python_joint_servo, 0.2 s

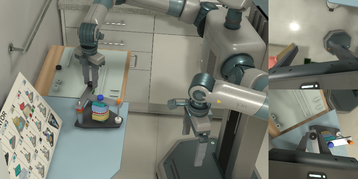R joints 106 17 -99 86 -75 87 27, 637 -30 141, 0 0 -100, -65 76 0, 36. L joints 18 114 1 123 120 -93 31, 355 487 254, 0 0 -100, 0 -100 0, 128. Torso joints 608. Base. Camera 757 1380 1319, -16 -74 -65, -98 19 3
right.servo_j([1.847, 0.289, -1.730, 1.496, -1.304, 1.511, 0.468])
right.gripper.move(0.036)
left.servo_j([0.310, 1.987, 0.020, 2.150, 2.094, -1.629, 0.533])
left.gripper.move(0.128)
torso.move(0.608)
base.move(0.000, 0.000, 0.000)

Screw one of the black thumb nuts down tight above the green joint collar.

right.servo_j([1.818, 0.293, -1.687, 1.492, -1.333, 1.545, -0.102])
